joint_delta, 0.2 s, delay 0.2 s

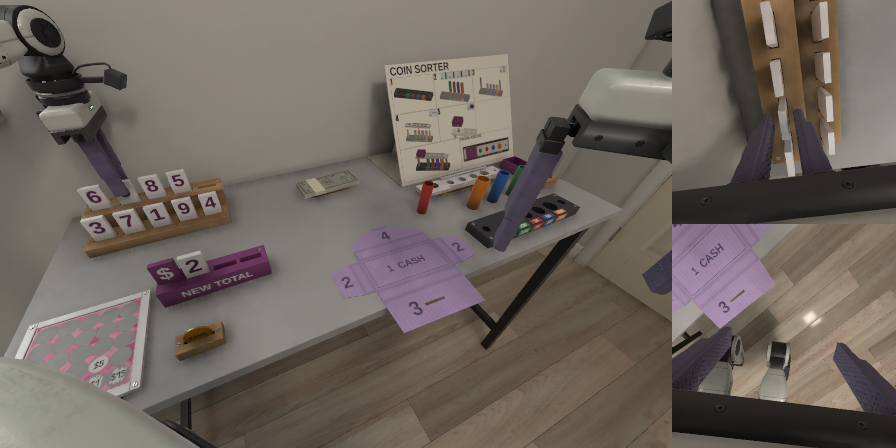R joints 125 30 -98 94 -60 97 -116, 425 -118 186, 0 0 -100, 0 -100 0, 128. L joints -27 107 27 66 104 -95 -58, 392 635 96, 0 0 -100, -67 -74 0, 25. Torso joints 196. Base. Camera 147 35 394, 69 31 -65, 41 -91 0

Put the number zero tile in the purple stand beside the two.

L500500500500500500500475
